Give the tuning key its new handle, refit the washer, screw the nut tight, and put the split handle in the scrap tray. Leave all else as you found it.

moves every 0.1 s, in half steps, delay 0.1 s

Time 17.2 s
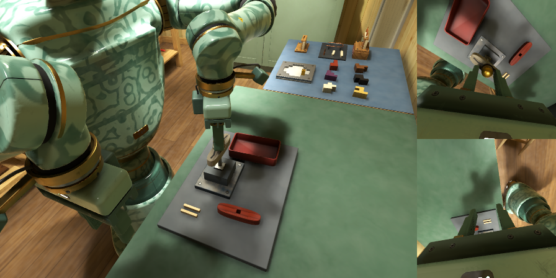C542 R460585296500600500408500540044e392552285 L499596351500600500478500403034e527552417

L498500501500622500500e493550490
L498500501500622500500
L498500501500622500500
L498500501500622500500e495528494
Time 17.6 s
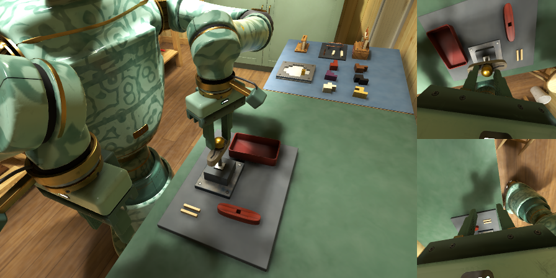C542 R460585296500600500408500540044e392552285 L499596351499600500410500457034e525561415

L500500500500622500500e498510496
L500500500499622498500e499502498
L498498501499620498500e500498500
L498498501500622500500e497504499
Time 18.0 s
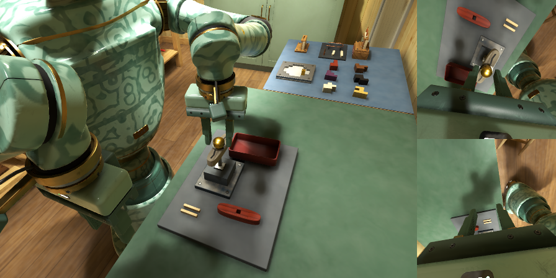C542 R460585296500600500408500540044e392552285 L499596351500600500410500543034e525563414

L500500500500614500500
L500500500500574500500
hold
hold
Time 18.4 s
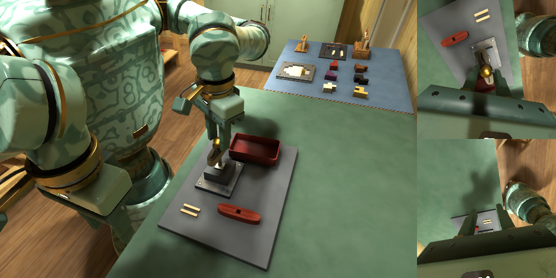C542 R460585296500600500408500540044e392552285 L499596350500600500446500584034e524566414

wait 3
L499500503
hold
hold
L500500500
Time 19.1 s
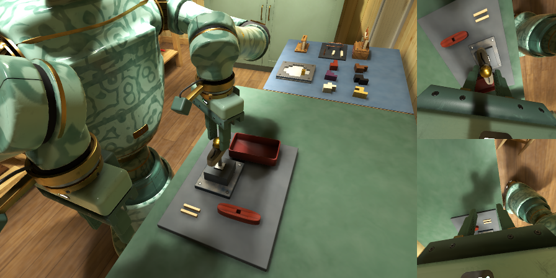C542 R460585296500600500408500540044e392552285 L499596351500600500445500584034e524566414

hold
L498498501500500500477
L498498501500496500500
L498498501500486500500
L500500500500450500500
L500498500500412500500
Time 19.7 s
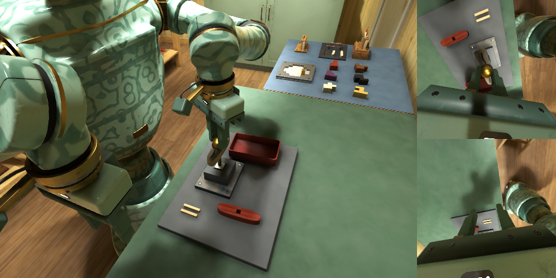C542 R460585296500600500408500540044e392552285 L499596350500600500438500579022e525564414

L501498502500388500500
L501498502499380498500
L501498502499380498500
L500498500499380498500e503458507
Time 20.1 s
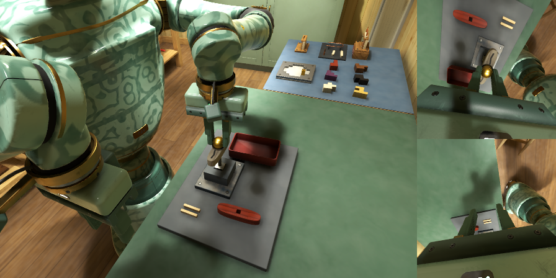C542 R460585296500600500408500540044e392552285 L499596351500600500400500509022e527554416

L500498500500378500500
L499498503500378500500
L499498503500378500500
L499498503500378500500
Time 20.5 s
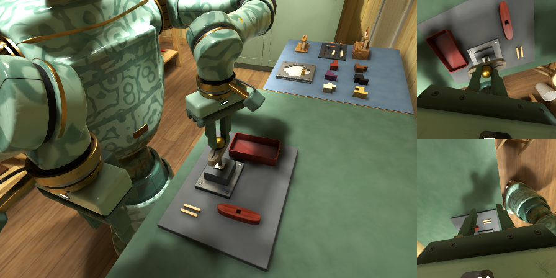C542 R460585296500600500408500540044e392552285 L499596351499600500431499428022e527545418

L498498501500378500500
L498496501500378500500
L498496501500378500500
L499496503500378500500
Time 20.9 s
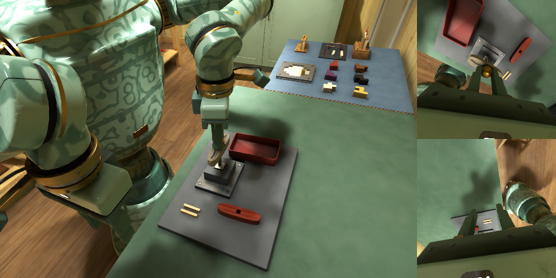C542 R460585296500600500408500540044e392552285 L499596351500600500513500401022e525535418

L499496503500378500500
L498496501501378502500
L498496501501378502500e472446498
L498496501500380500500
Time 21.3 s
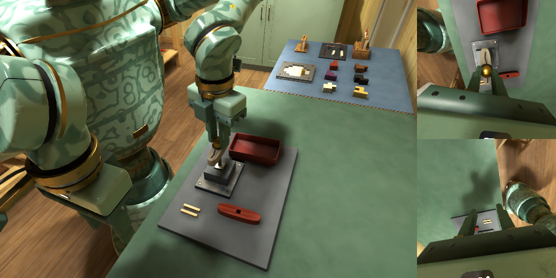C542 R460585296500600500408500540044e392552285 L499596351500600500586500449022e520525418

L498496501500378500500
L499496503498378501500e479470497
L499496503498378501500e489484501
L499496503498378501500e498496501
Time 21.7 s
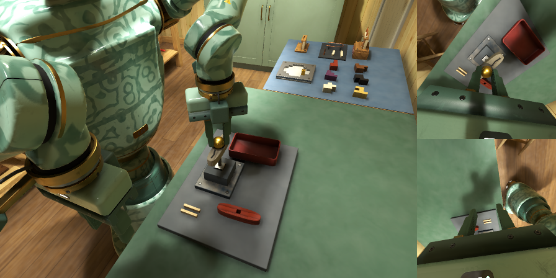C542 R460586296500600500408500540044e392552285 L499596351500600500594500535022e516518418

L498496501500378500500e500500500
L498496501500386500500e502504499
L499496503498428501500
L499496503498472501500
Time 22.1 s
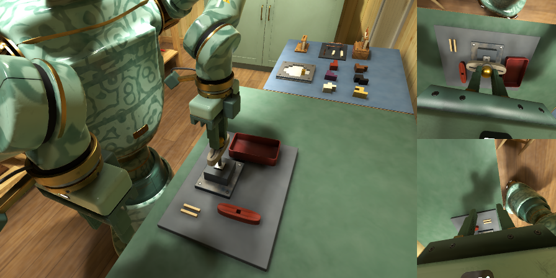C542 R460585296500600500408500540044e392552285 L499596351500600500537499593022e516518418

hold
hold
L498498501502550499512
L500498500502598499500
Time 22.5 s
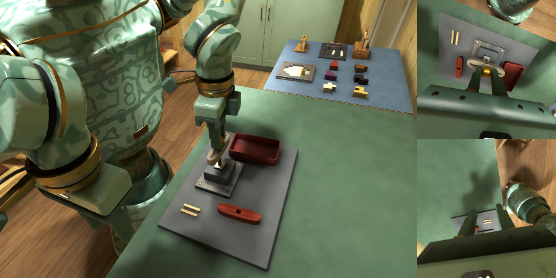C542 R460585296500600500408500540044e392552285 L499596351500600500536500593022e517519418

L501500502502620499500
L501500502500620500500
L498500501500620500500
L500500500502622499500
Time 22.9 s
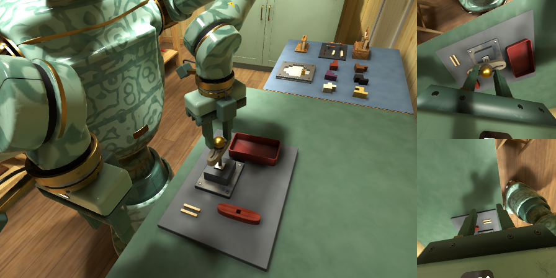C542 R460585296500600500408500540044e392552285 L499596351500600500594500533034e523530419

L500500500502622499500
L500500500502622499500
L498500501502622499500
L498500501500622500500
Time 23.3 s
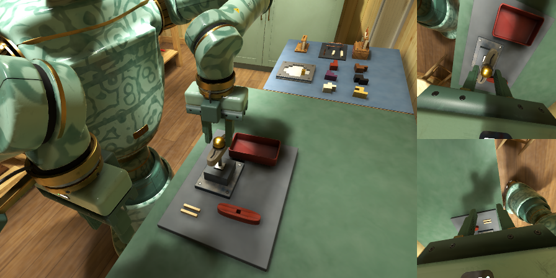C542 R460585296500600500408500540044e392552285 L499596351500600500585501447034e526540418

L498500501500622500500
L499502503499622498500
L498500501499622498500
L500500500500622500500
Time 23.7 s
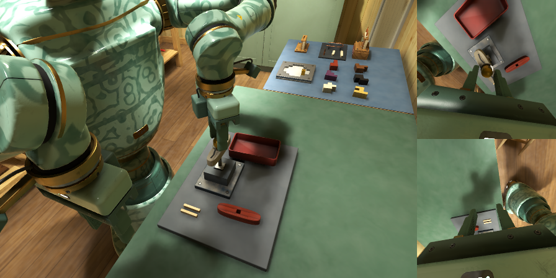C542 R460585296500600500408500540044e392552285 L499596351500600500511500401034e527549417

L500500500502622499500e496550491
L498500501502620499500
L498500501500620500500
L498500501500622500500
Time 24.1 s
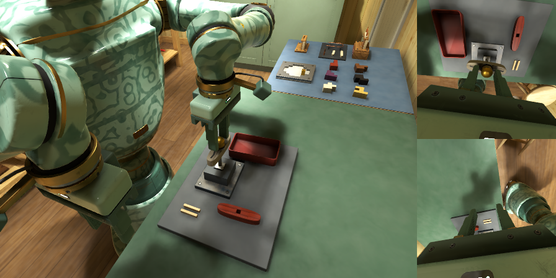C542 R460585296500600500408500540044e392552285 L499596351500600500429500429034e526559415

L498500501500622500500e496524495
L498500501500622500500e496510497
L500498500500622500500e500500500
L500498500499622498500e500500500
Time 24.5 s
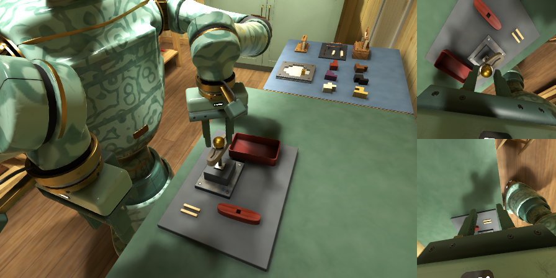C542 R460585296500600500408500540044e392552285 L499596350499600500401499511034e525563414

L500500500500622500500e497510499
L498500501500614500500
L498500501500572500500
L499500503500528500500
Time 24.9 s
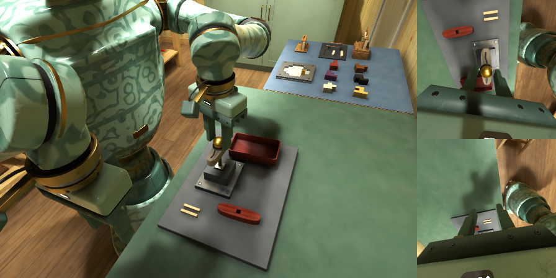C542 R460585296500600500408500540044e392552285 L499596350500600500441500581034e524566414

hold
hold
L500498500500494500477
L500498500500484500500
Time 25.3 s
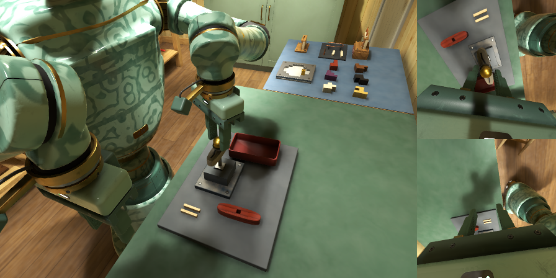C542 R460585296500600500408500540044e392552285 L499596351500600500445500584033e524566414

L498498501500450500500
L498498501500412500500
L500498500500388500500
L501498502500380500500
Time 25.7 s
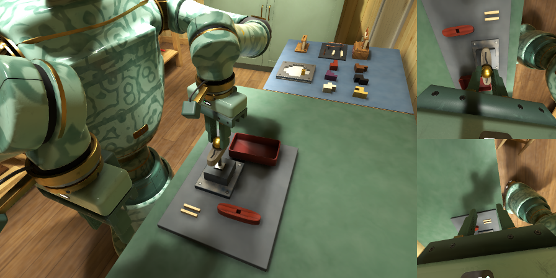C542 R460585296500600500408500540044e392552285 L499596350500600500414499551023e526559415

L501498502499378498500
L499498503499378498500
L498498501499378498500
L500498500500378500500
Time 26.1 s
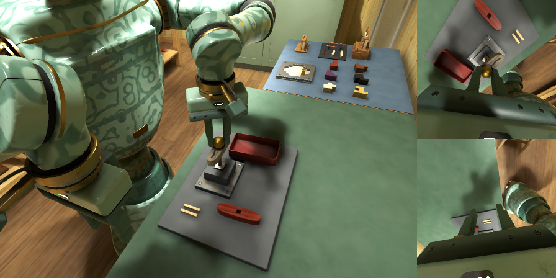C542 R460585296500600500408500540044e392552285 L499596351500600500406500465023e527549417

L501498502500378500500
L499496503500378500500
L498496501500378500500
L498496501500380500500
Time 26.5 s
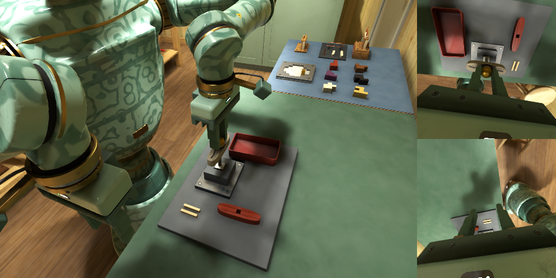C542 R460585296500600500408500540044e392552285 L499596351499600500469500405023e526539418

L498496501500378500500
L498496501500378500500
L499496503500378500500
L499496503500378500500
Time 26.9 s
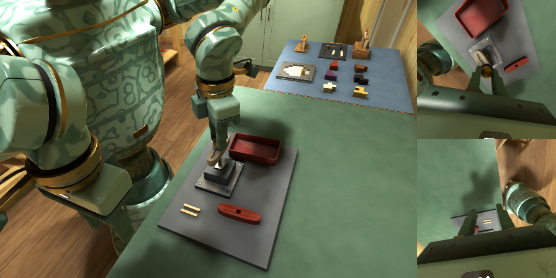C542 R460585296500600500408500540044e392552285 L499596351500600500555500417023e522529418

L498496501500378500500
L498496501500378500500
L498496501498380501500
L499496503498380501500e478466500
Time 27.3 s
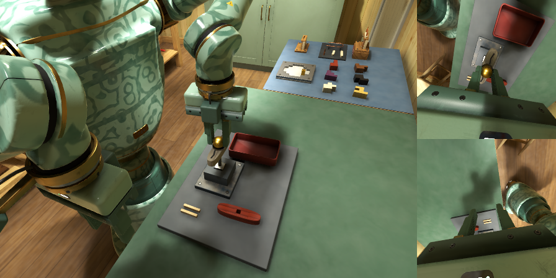C542 R460585296500600500408500540044e392552285 L499596351500600500600500491023e517520418

L499496503498378501500e487480500
L498496501498378501500e498496501
L498496501499378503500e500500500
L498496501499386503500e501500502
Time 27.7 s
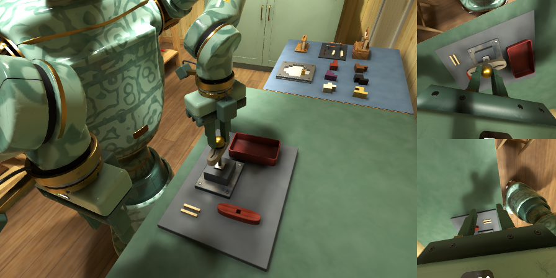C542 R460585296500600500408500540044e392552285 L499596351500600500570500572023e515518417

L498496501500426500500e501500502
hold
hold
hold
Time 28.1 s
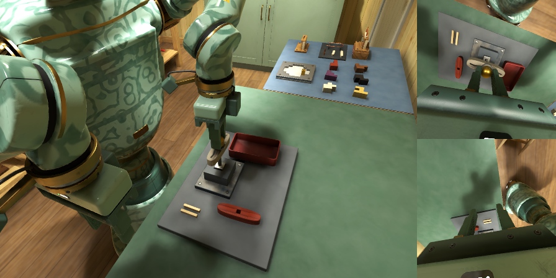C542 R460585296500600500408500540044e392552285 L499596351500600500532500595023e516518417

L499498503500548500511
L498498501500598500500
L501498502500620500500
L503500501502620499500
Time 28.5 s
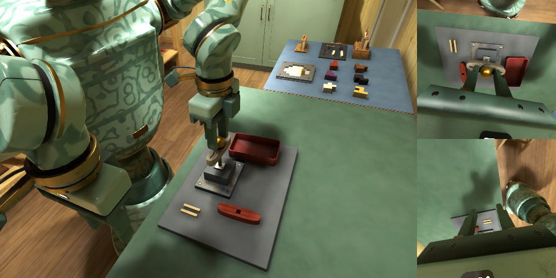C542 R460585296500600500408500540044e392552285 L498596351500600500571500570034e520524418

L500500500502620499500
L498500501500622500500
L500500500500622500500
L501502502501622497500
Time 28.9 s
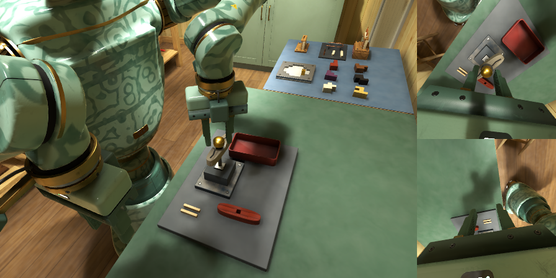C542 R460585296500600500408500540044e392552285 L499596351499600500599501489034e525535418

L498500501501622497500
L498500501500622500500
L498500501500622500500
L501500502502622499500
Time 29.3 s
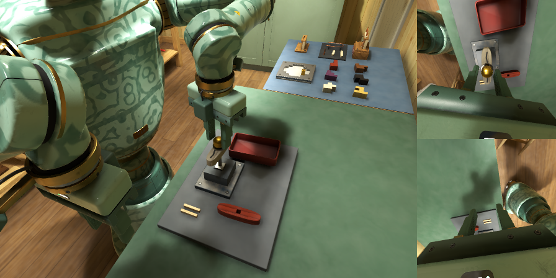C542 R460585296500600500408500540044e392552285 L499596351499600500553500415034e527545418

L498500501502622499500
L498500501500622500500
L498500501500622500500
L500500500499622498500e493550490
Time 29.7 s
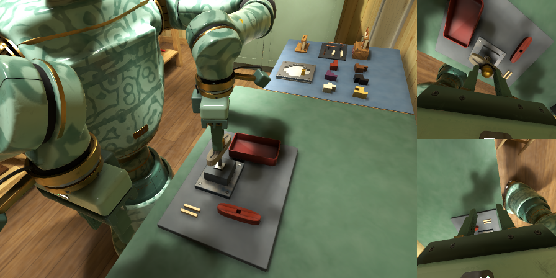C542 R460585296500600500408500540044e392552285 L499596351499600500467500406034e527554416

L498500501500622500500
L498500501500622500500
L500500500500622500500e495524494
L500500500500622500500e498510496
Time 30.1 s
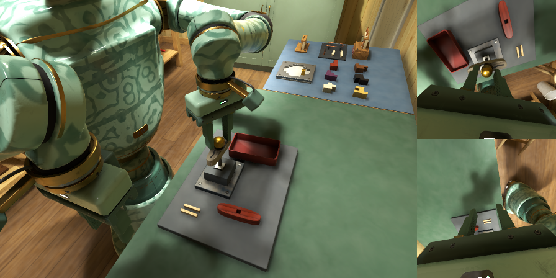C542 R460585296500600500408500540044e392552285 L499596351499600500410500456034e525561415

L498500501499622498500e500500500
L498498501499622498500e500494500
L498498501500622500500
L498500501500614500500
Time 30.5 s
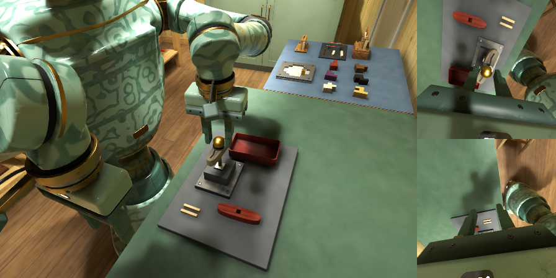C542 R460585296500600500408500540044e392552285 L499596350500600500415500553034e525563414

L500500500500574500500
hold
hold
hold
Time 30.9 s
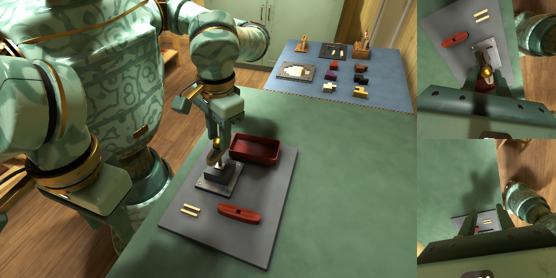C542 R460585296500600500408500540044e392552285 L499596350500600500446500584034e524566414

L500500500500496500466
L500500500500488500500
L499500503500464500500
L499498503500436500500
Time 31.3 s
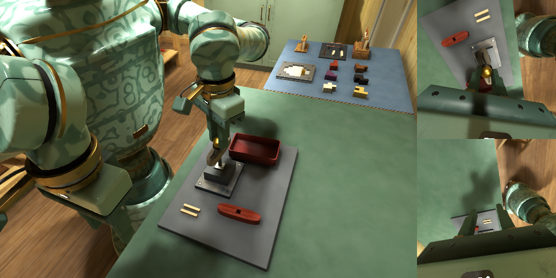C542 R460585296500600500408500540044e392552285 L499596350500600500440500580023e524565414

L499498503500408500500
L501498502500388500500
L498498501500380500500
L498498501500378500500
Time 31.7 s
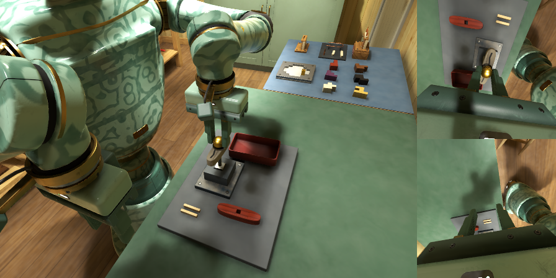C542 R460585296500600500408500540044e392552285 L499596350500600500403500522023e526556416

L498498501500378500500
L499498503500380500500
L499498503500378500500
L500498500500378500500
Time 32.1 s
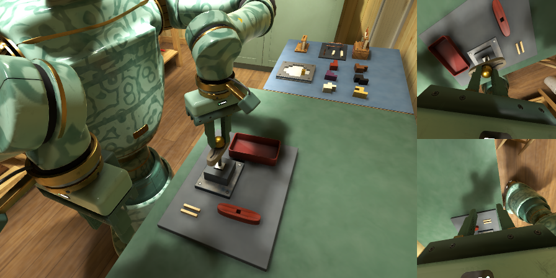C542 R460585296500600500408500540044e392552285 L499596351500600500422500438023e527546417

L500498500500378500500
L498498501498378501500
L499496503497378499500
L499496503500378500500
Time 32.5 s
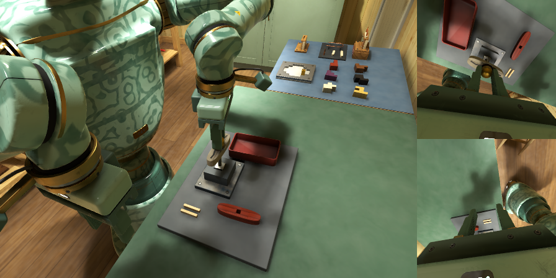C542 R460585296500600500408500540044e392552285 L499596351500600500500500400023e525536418

L498496501500380500500
L498496501500378500500
L498496501500378500500
L498496501498378501500
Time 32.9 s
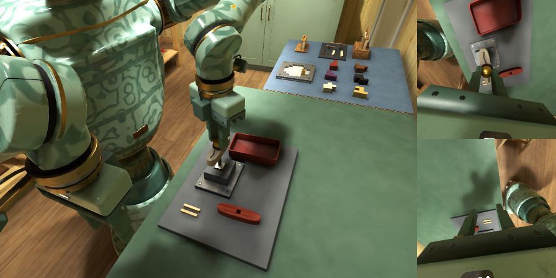C542 R460585296500600500408500540044e392552285 L499596351500600500578500438023e521526418

L498496501498378501500e471450499
L498496501498378501500
L501496502500378500500e480474496
L501498502500378500500e495494498
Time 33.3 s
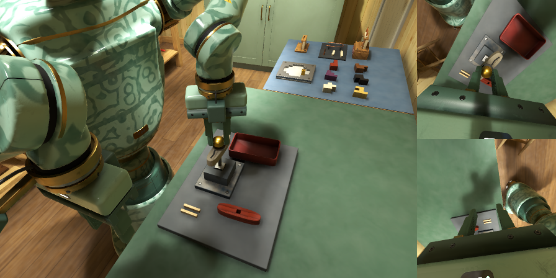C542 R460585296500600500408500540044e392552285 L499596351500600500597500522023e515517417

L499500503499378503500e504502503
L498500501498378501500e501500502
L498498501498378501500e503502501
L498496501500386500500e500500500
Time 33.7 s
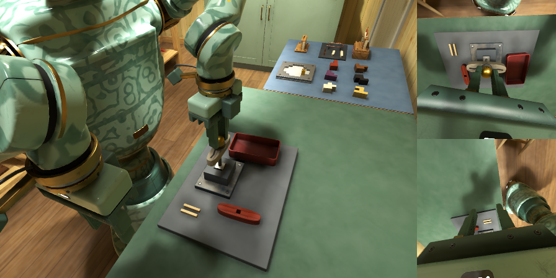C542 R460585296500600500408500540044e392552285 L499596351500600500544500590023e516518418

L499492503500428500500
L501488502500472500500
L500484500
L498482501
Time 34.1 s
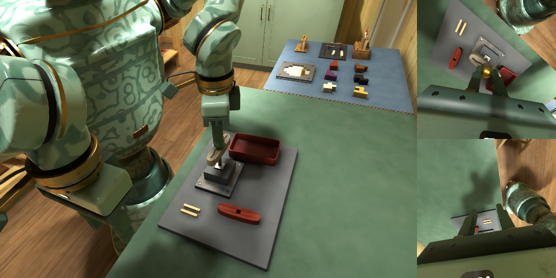C542 R460585296500600500408500540044e392552285 L499595351500600500502500600023e515517418

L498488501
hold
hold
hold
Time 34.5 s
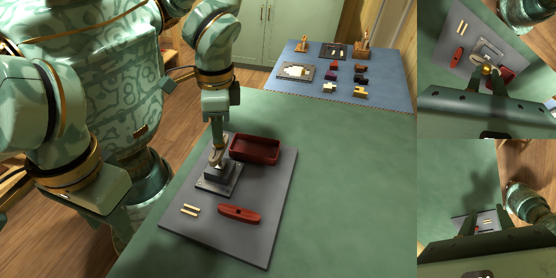C542 R460585296500600500408500540044e392552285 L499592351500600500502500600000e515516418

hold
hold
hold
L500498500500500500536
L498500501500508500500
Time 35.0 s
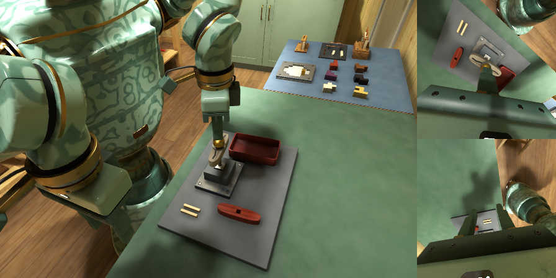C542 R460585296500600500408500540044e392552285 L499592351500600500502500600012e515516418

L498504501500546500500
L500508500500588500500
L501510502500608500500
L501510502500614500500
